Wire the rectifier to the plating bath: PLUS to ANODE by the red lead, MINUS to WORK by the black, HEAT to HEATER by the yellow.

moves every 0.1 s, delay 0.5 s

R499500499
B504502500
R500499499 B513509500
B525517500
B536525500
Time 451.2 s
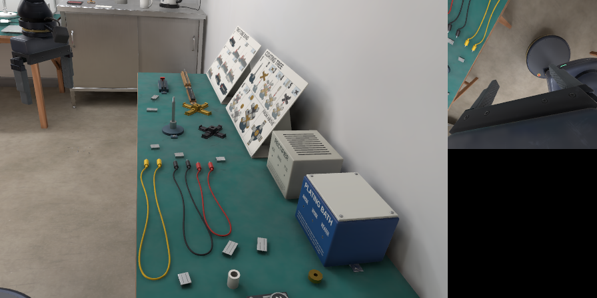C528 R410577443500600500462500407110e340490407

B543529501
B547532501
B546532500
B543530500
B536524501
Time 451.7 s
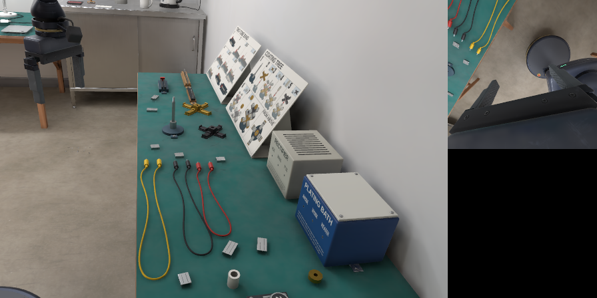C528 R421577445500600500462500408110e351490409

B526517501
B514509500
hold
hold
hold
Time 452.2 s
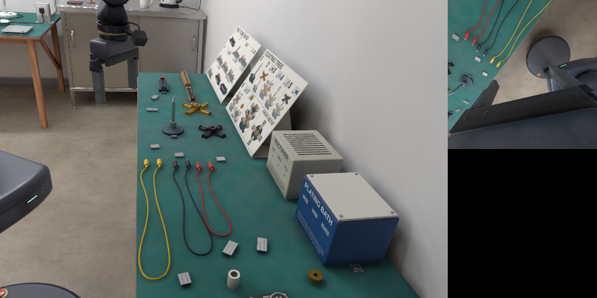C528 R450577451500600500462500407110e379490415

hold
hold
hold
R503502502500495499460
R509506505499488497460
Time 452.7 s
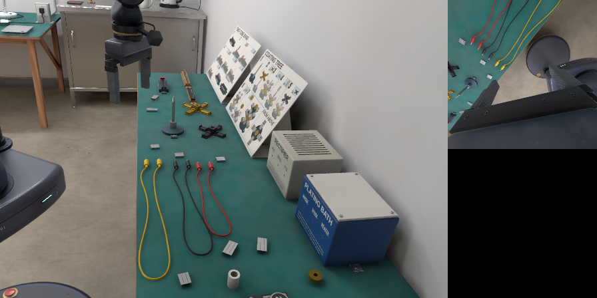C528 R453577452500600500462500407110e383490416

R515511508499481495460
R519514511499475494460
R522516513500470493460
R525517515501467492460
R526517515502467491463
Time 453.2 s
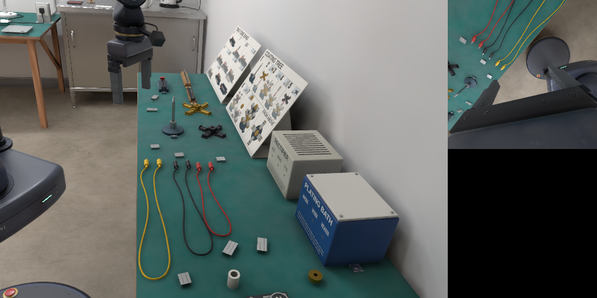C528 R456578453502600499470500405098e385490417

R526518515503466491500
R526518515504467492500
R526517515505467492500
R526517515506467493500
R526518515506467494500
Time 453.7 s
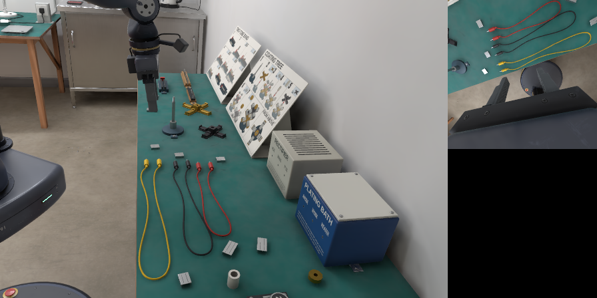C528 R468587461515599504526500404053e394492422

R527518516507466494500
R526517515508466495500
R526519515508466497500
R527521517509467497500
R524527518509469498500
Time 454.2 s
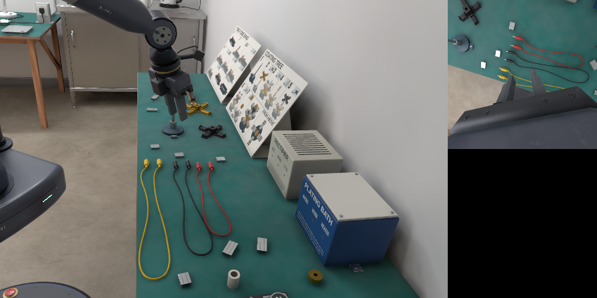C528 R483598470519595524579501438034e408497426

R521533517507471499500
R514540514505480500500
R505541510503491500500
R499536507
R498526505500499499500
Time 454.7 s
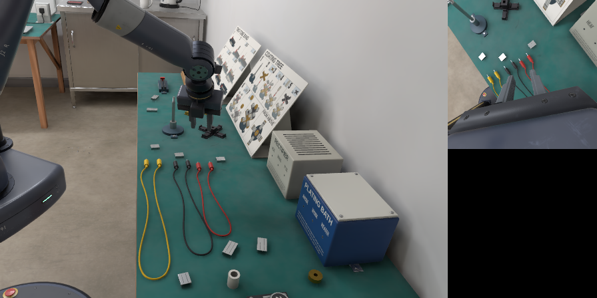C528 R498609479501589546600500496034e431511430

R498515502
hold
R499500499
hold
hold
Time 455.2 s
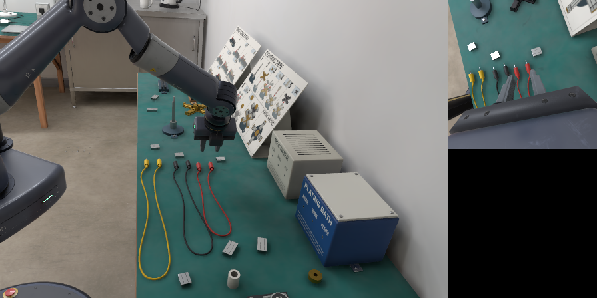C528 R502629485492587549599500516034e444526435

R499499500
hold
hold
R498498499
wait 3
R501506504500499500500
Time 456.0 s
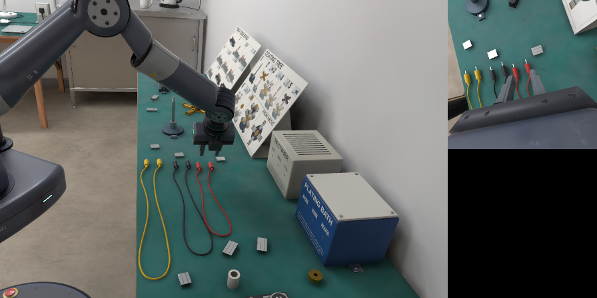C528 R502631485492587549599500516034e445527435

R503515508500498500500
R504522511500498500500
R504525512501498500500
R502522508501498500500
R500517502
R499510499
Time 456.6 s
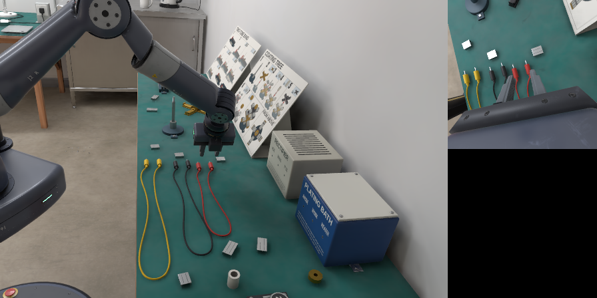C528 R503634487491587549598500518034e446530437

R500506499
R500504500
R499503500
hold
hold
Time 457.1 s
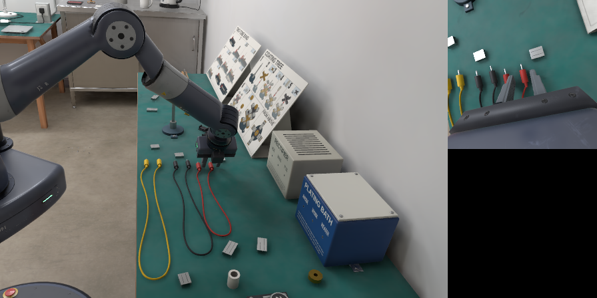C528 R504645491489586549598500521034e451539439

R499501500500500500466
hold
hold
hold
hold
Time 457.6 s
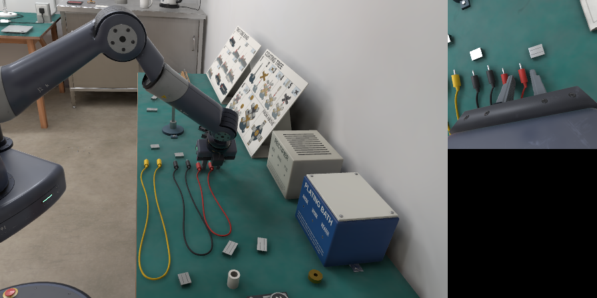C528 R504646491490586549598500520033e451540440

hold
hold
hold
R498491499
R498480499
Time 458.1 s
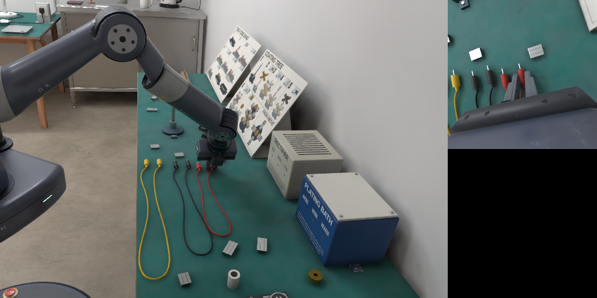C528 R505646491490586549598500520013e451540440

R500465498500503500500
R500454497500506500500
R501445494500511500500
R502441491500516500500
R503438490500520500500
R504440489500521500500
R506440486500521500500
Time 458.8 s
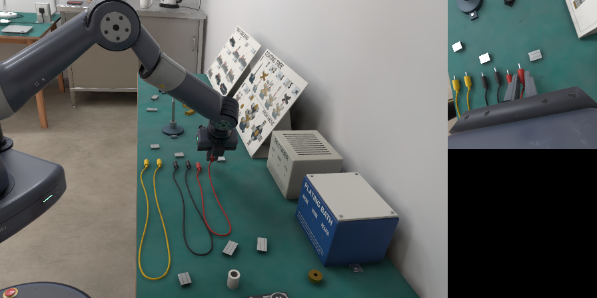C528 R505630490493586550599500514013e446531438

R507443481500522500500
R510450472500524500500
R514456463500525500500
R519470455500524500500
R521482450500523500500
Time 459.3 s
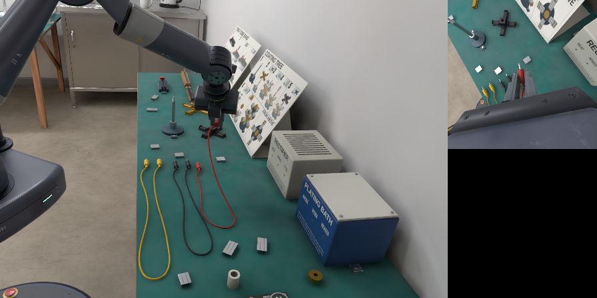C528 R507600484511586549598500479013e430510431

R522494446500523500500
R522503446499522500500
R521513447499522500500
R520521448500523500500
R516532454500522500500
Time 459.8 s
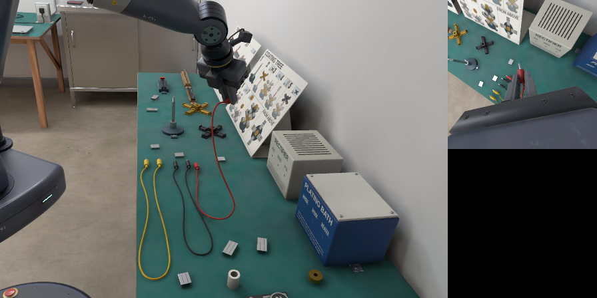C528 R515580463531586540578500438013e420502422

R512541462499521500500
R510547469499519499500
R508547476500516499500
R508543485500511500500
R509537493499506500500
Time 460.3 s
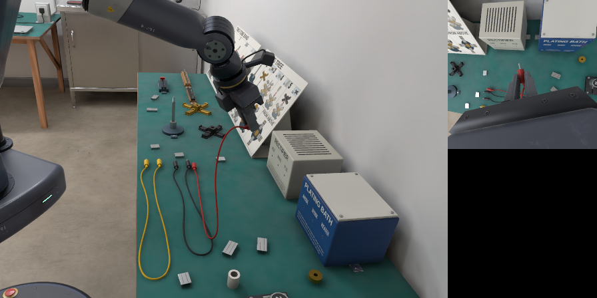C528 R527589435544587523546501411013e424504415

R509529498499503500500
R507522501
R504513501
R501505500
hold
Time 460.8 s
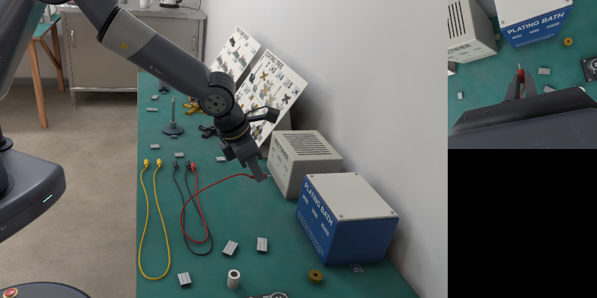C528 R533613423549587511521500402013e436513414

hold
hold
R506505503
R513512507
R519518510
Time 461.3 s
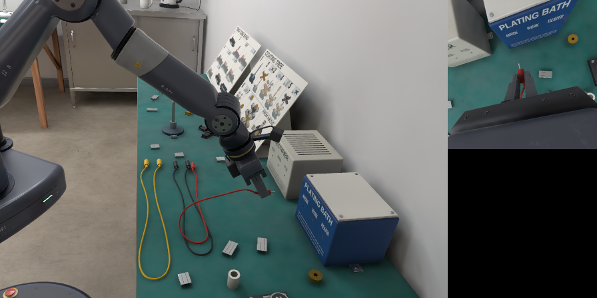C528 R535620424549587510520500402013e441517414

R522519510501499499500
R523520510
R520517510
R513511507
R506505503
R502501500
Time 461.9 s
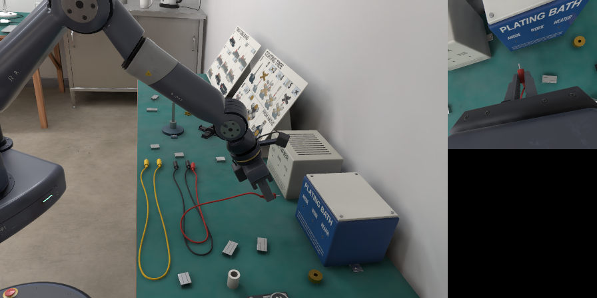C528 R542626427548587510520500402013e448526416

R500500500500499500500
hold
hold
R504497493
R509495489
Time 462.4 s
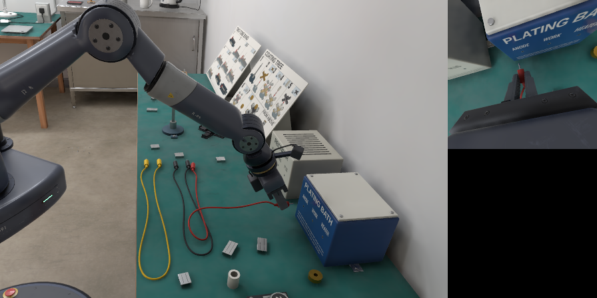C528 R550634431549587511521500402013e453535418

R509496492
R506499499
R505499501
R506498501
R506499501
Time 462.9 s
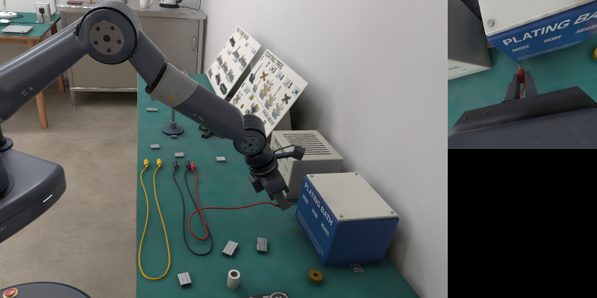C528 R552633429549587511522500402013e454536417

R506499501
R504498501
R502498501
hold
hold
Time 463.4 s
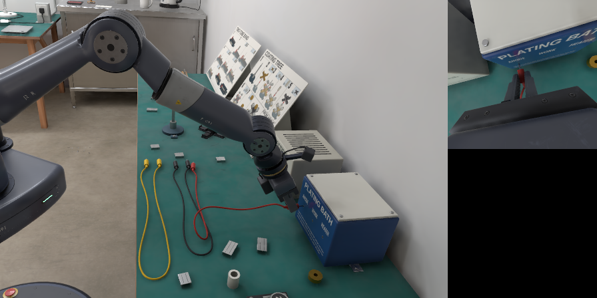C528 R556633428548587511522500402013e456539417

R503498501
R507497501
R509497502
R511497502
hold
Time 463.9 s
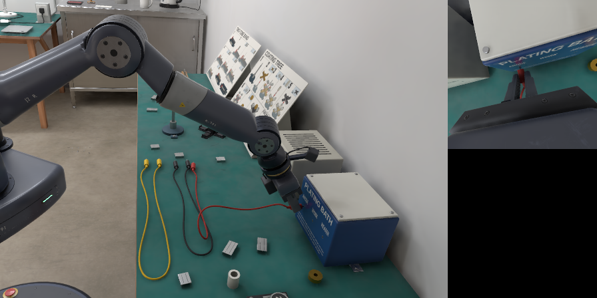C528 R558633429548587511522500402013e456540417

hold
R502498500
R498498499
R497498499
hold
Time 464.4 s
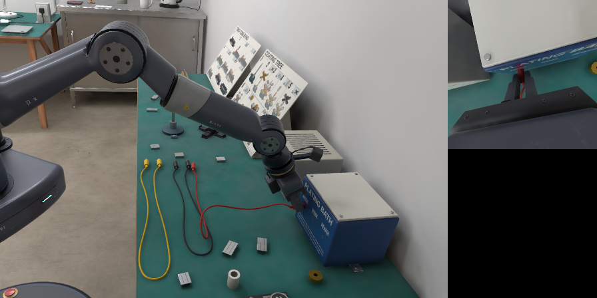C528 R560633429546588511522500402013e458543417

hold
R497498499500500500521
hold
hold
hold
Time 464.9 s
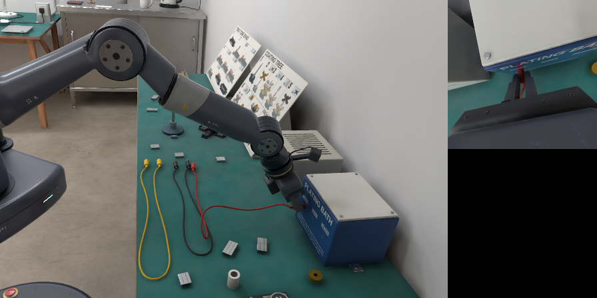C528 R560633429549587511522500402013e457542417

hold
hold
R498497499
R495490498
R490482498500499500500
R483470498500498500500
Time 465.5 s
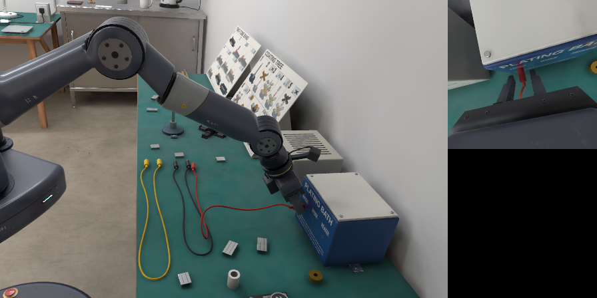C528 R559633429549587511522500402034e457541417

R476461499500496500500
R471456507500488500500
R467456516500479500500
R463462524500472500500
R460470530500468500500
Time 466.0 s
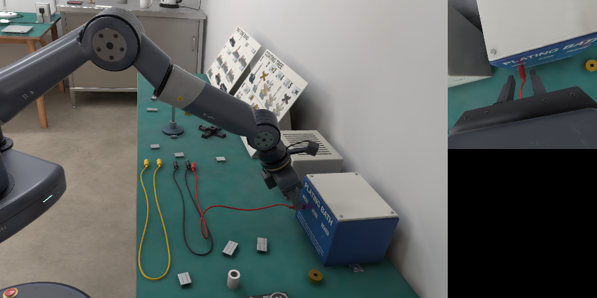C528 R555625428548587512523500403034e453534416

R459481534500467501500
R457490536500467501500
R455498538501467500500
R453503539501467500500
R453507538500468501500
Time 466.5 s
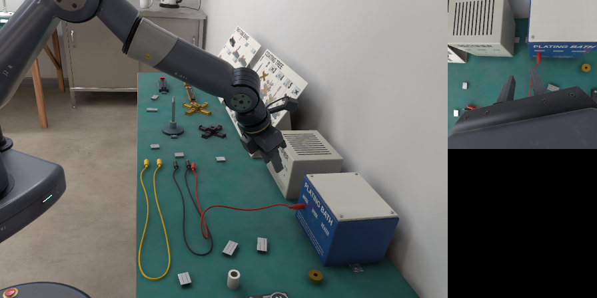C528 R534604440538587532565499424034e438515416

R454508538500469501500
R455510538501469500500
R459514534501472500500
R465522530500477501500
R474529524500483501500
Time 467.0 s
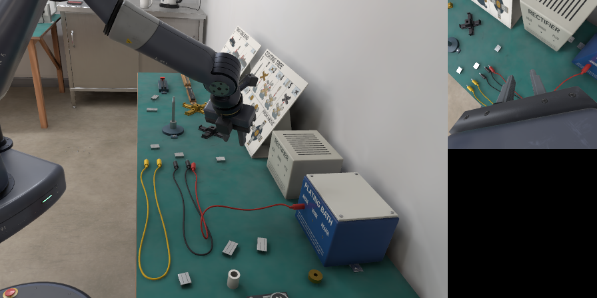C528 R513604459516587547595499469034e432510420

R483536517500490500500
R492539510500496500500
R497532505
R498525503
R498513501
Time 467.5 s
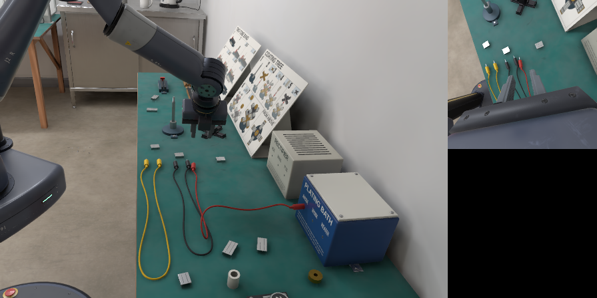C528 R493615477492587549599500516034e434513429

R499505500
R500501500
hold
hold
hold
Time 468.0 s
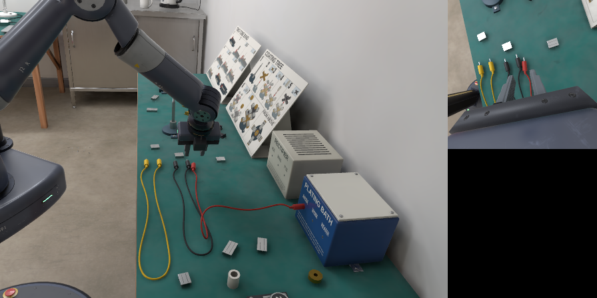C528 R491631481490587549598500520034e440521433

R500508500500503500486
R501517500500507500500
R501524500500509500500
R502525501500508499500
R501522501
R499516500500502500500
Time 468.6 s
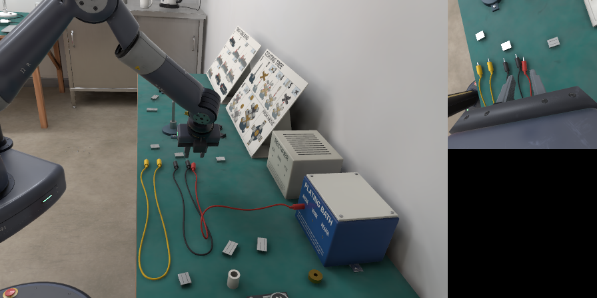C528 R492632481491587549598500518030e441522433

R499509499
R499503499
hold
hold
R499500499500499500487
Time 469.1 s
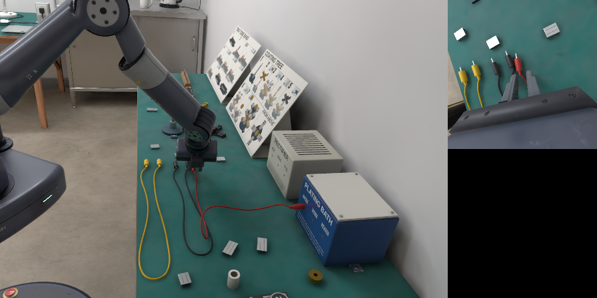C528 R492645482496587550600500507020e445528435

hold
hold
hold
R499499500500500500497
hold
R499499500500500499504
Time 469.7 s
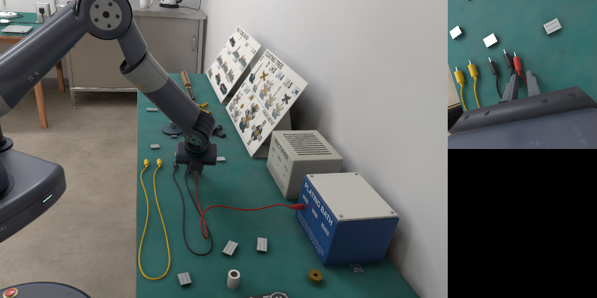C528 R492646481496587550600500507013e446529435

hold
hold
R499499499501500500497
hold
hold
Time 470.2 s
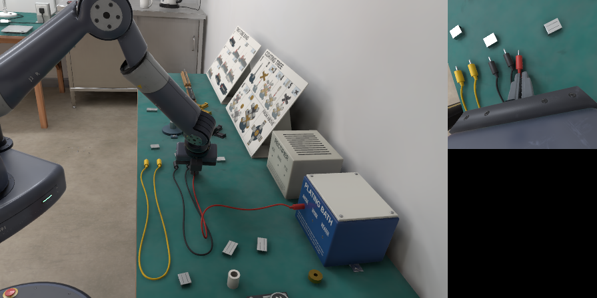C528 R492646481496587550600500507003e446529436

hold
R504499499
R510499499
R513499498
R513499498
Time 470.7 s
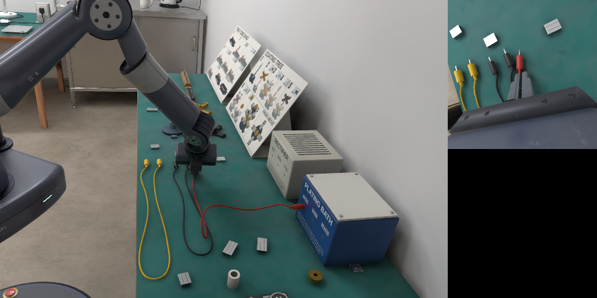C528 R492646481497586550600500507003e446529435

R512498498500501500500
R510499498500501500531
R505499499
hold
hold
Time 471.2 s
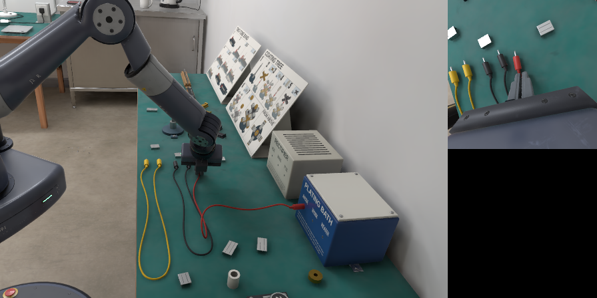C528 R498646481496586550600500507003e448531435

hold
hold
hold
hold
R497495504500503500500
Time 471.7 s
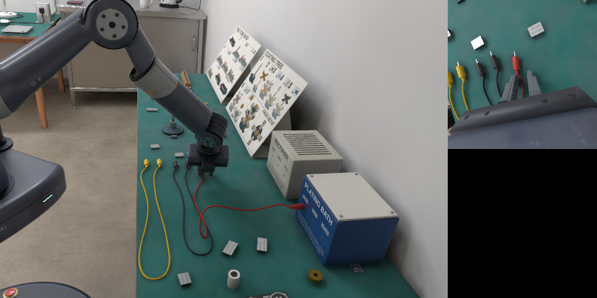C528 R501646481497586550600500507034e449532434

R495491510500506500500
R494490514500508500500
R494494514500508500500
R495502509500505500500
R497509503
R499510500
R500506499
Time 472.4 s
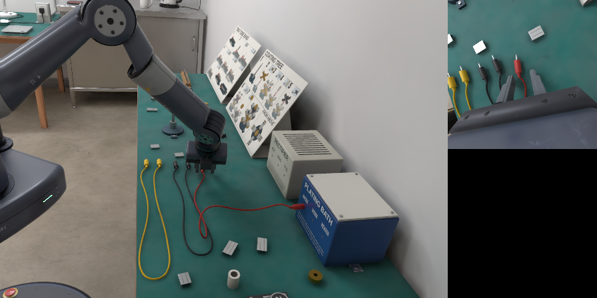C528 R499643484500586550600500501034e446529436

hold
hold
R499500499500500500466
hold
hold
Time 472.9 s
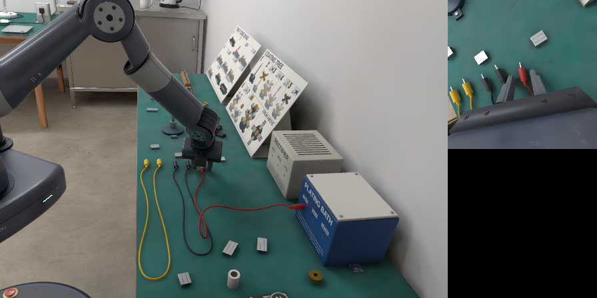C528 R498646487502587550600500494034e446531438

hold
hold
hold
hold
hold
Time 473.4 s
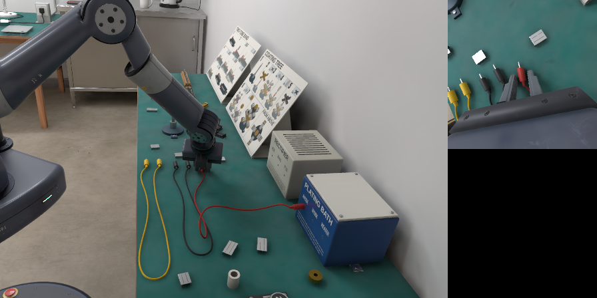C528 R499646487503586550600500494016e447531438

R498490500
R499477500500501500500
R501461499500504499500
R501451498500508500500
R503442497500515500500
R504438495500520500500
R507435493500524500500
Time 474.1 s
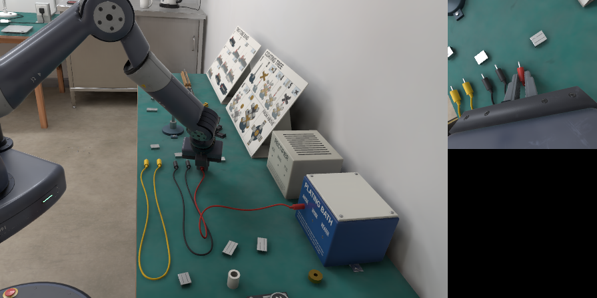C528 R498642487503586550600500494013e445528438

R510439490500526500500
R519448481500528501500
R529459473500529501500
R538482466500529500500
R542506465499528500500
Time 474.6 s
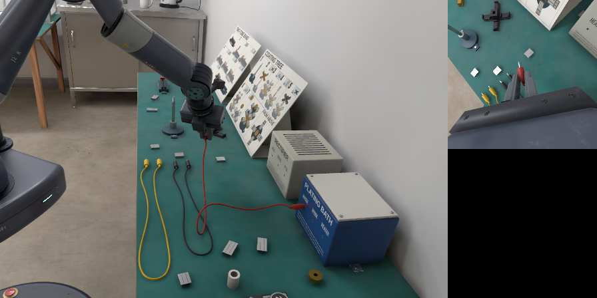C528 R501611485518587547593500463013e427509432

R540529471499528500500
R535545480500527500500
R529552488500524499500
R525550494500520499500
R523546498500514500500
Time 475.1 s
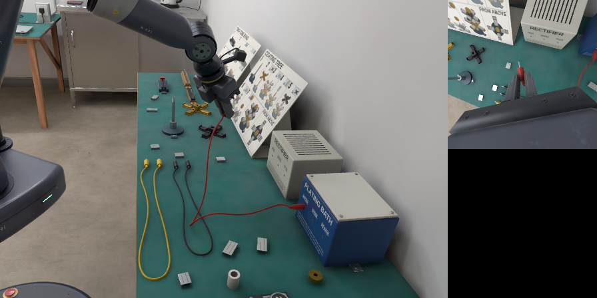C528 R517595470538587530562500421013e424505428

R521538501500508500500
R519532503
R517527504
R511516503
R504507501
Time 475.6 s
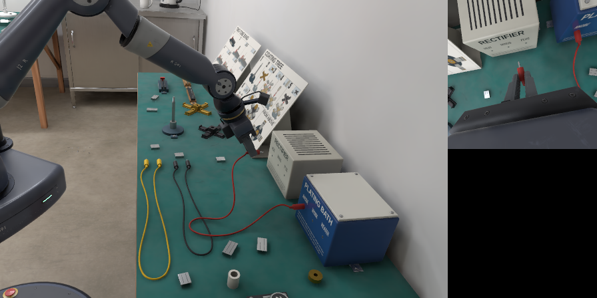C528 R535623464547588512524500403013e441522434

R501502500
hold
hold
R499499500
hold
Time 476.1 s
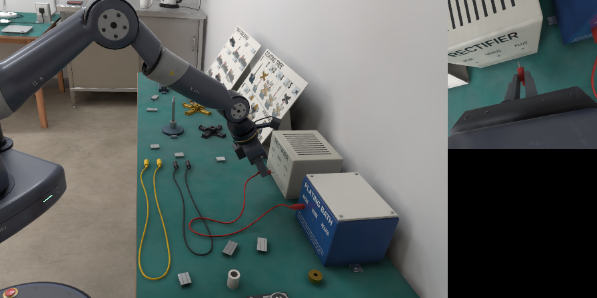C528 R542633465547587511522500402013e449533436

hold
R505498493
R510497487500501500500
R510497490
R507498498
R506499501
R506499501
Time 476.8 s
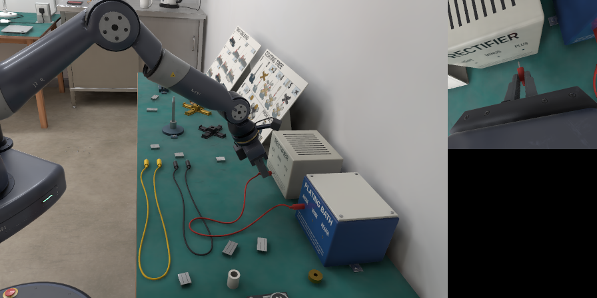C528 R543633464547587511522500403013e450534436

R507499501500500499500
R506499502
R505498501
hold
hold
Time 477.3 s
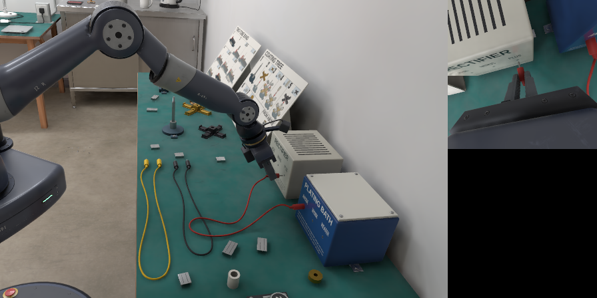C528 R549633462547587511521500402013e452538435

hold
R503498500
R507498501
R509498502
R510498502
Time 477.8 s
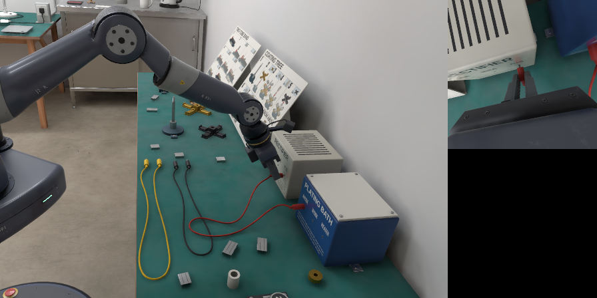C528 R550633463547587510521500402013e453539435

R509498502
hold
hold
R502498500
R497499499
R496499499
